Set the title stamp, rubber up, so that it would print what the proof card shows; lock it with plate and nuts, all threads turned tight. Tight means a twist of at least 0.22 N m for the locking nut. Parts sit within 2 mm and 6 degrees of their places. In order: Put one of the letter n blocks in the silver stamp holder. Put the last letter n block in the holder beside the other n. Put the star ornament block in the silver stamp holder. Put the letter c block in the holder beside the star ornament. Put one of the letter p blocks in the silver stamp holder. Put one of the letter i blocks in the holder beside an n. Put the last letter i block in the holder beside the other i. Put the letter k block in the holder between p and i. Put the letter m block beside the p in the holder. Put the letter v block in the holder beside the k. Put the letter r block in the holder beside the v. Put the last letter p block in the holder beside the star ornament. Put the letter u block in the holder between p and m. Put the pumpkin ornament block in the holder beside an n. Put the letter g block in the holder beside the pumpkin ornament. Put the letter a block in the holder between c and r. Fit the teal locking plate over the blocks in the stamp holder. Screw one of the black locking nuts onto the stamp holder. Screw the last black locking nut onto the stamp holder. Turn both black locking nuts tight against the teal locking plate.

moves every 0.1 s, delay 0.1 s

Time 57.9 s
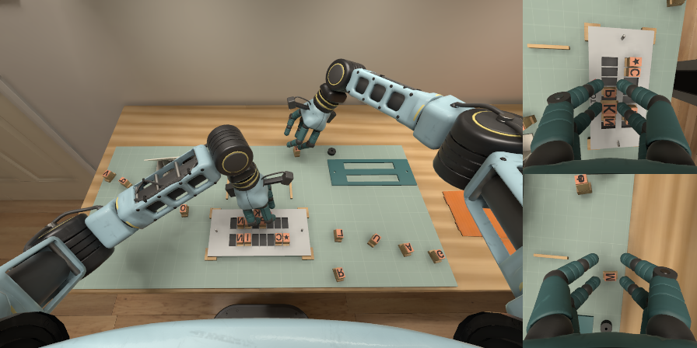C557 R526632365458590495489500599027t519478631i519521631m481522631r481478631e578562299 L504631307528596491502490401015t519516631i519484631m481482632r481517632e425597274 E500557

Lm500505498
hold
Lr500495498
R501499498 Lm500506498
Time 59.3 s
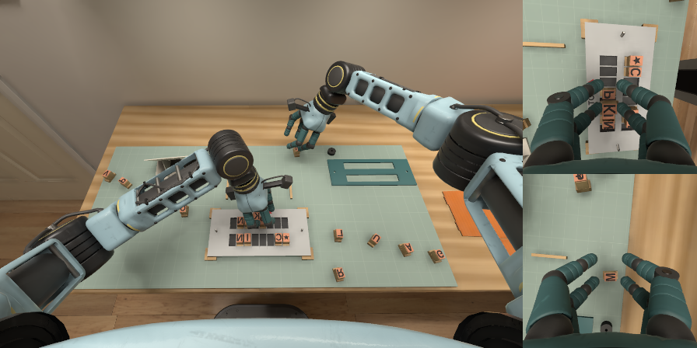C557 R526633365458590496489500599031t519476631i519524631m481523631r481476631e578563299 L503635306528596490502489401015t519516631i519484631m481483631r481517631e424598273 E500557

R499511499 L500507499m500508498
R500511498 L502504500
R500510498 L503502501r500492498
R500509498500500500500 L501502500503500497500m500509497
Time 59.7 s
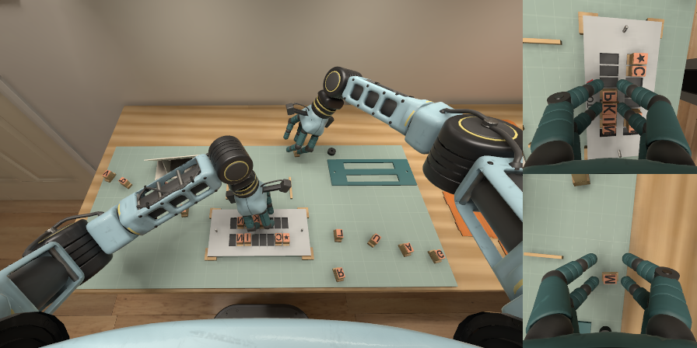C557 R526637365458591495488500599032t519476631i519524631m481524631r481476631e575565299 L503638306528596490502489401015t519516631i519484631m481483632r481517631e424599272 E500557

R500508499 L498502499505500493500
L495504496508500489500
R499503498 L493504494509500487500
L495503495507500489500r500491497
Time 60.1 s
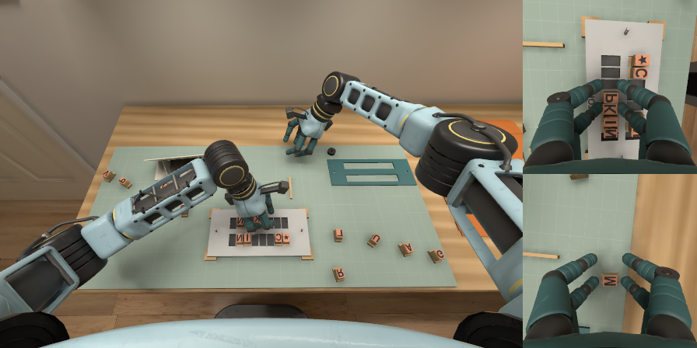C557 R525640365458591495488500599032t519476631i519524631m481524631r481476631e572566298 L503639307533594494502493400015t519516631i519484631m481483631r481517631e421599269 E500557

hold
Lm500509497r500491497
Lr500491497
Lr500490497
